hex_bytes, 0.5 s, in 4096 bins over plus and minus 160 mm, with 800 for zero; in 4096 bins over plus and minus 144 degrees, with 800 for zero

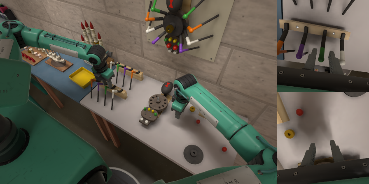R 144 719 456, 0 100 0, -60 0 -80, 36. L -225 676 634, 2 100 3, 82 0 -57, 30. Base. Camera 801, -6 76 64, 100 8 0

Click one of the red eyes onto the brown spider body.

BBB59D9838027FF81EAC37FF8057FE800800800BB0800800800
